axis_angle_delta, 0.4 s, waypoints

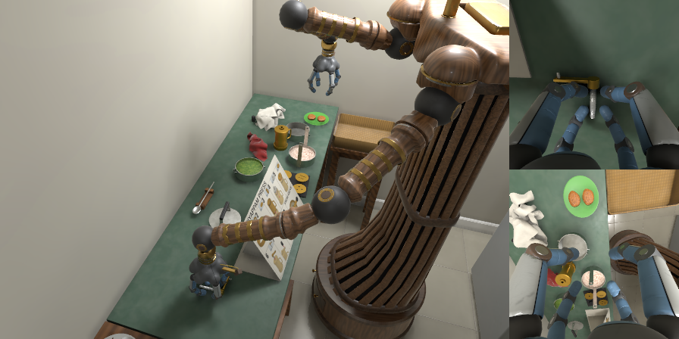R 330 -524 309, 0 0 -100, -40 91 0, 83, tips 0 -51 179, 51 0 179, 0 51 179, -51 0 179. L 777 506 21, 0 0 -100, -54 84 0, 40, tips 0 30 179, 29 0 179, 0 -30 179, -29 0 179. Base. Camera 575 1267 1246, 5 -76 -65, -100 -7 1

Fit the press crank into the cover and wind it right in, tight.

right position: 0.0 0.0 0.0; gripper: 8.3; index: 0.0 0.0 0.0; middle: 0.1 0.0 0.0; ring: 0.0 0.0 0.0
left position: 0.0 0.0 0.0; rotation: 0.85 -0.52 -0.10 0.1; gripper: 2.9; thumb: 0.0 -0.6 0.0; index: -0.5 0.0 0.0; middle: 0.0 0.5 0.0; ring: 0.5 0.0 0.0
base: 0.0 0.0 0.0
